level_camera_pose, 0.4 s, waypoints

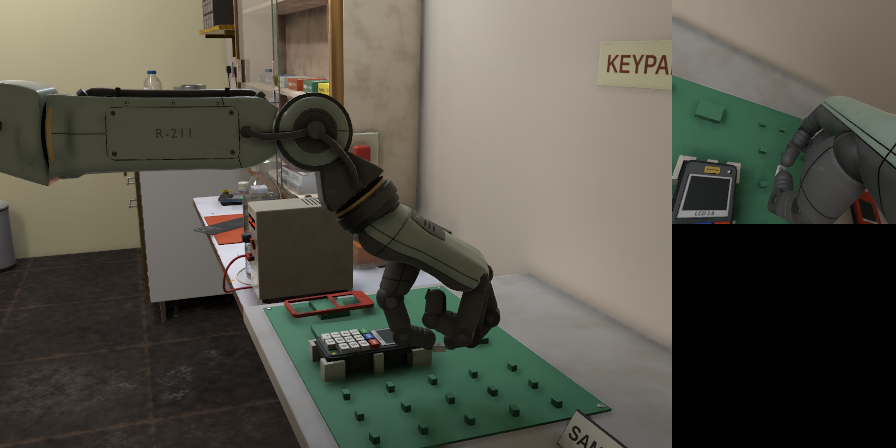R 106 301 615, 2 100 1, 99 -2 -14, 0, tips 22 43 129, 25 69 131, 8 53 78, -13 50 69. Base. Camera 342, 0 26 97, 100 1 0
R526575404502600501599498486000t500500500i500500500m500500500r500500500 B500500500

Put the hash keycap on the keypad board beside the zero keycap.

R517575406503600502584499446000t501504498i501497498r500500501
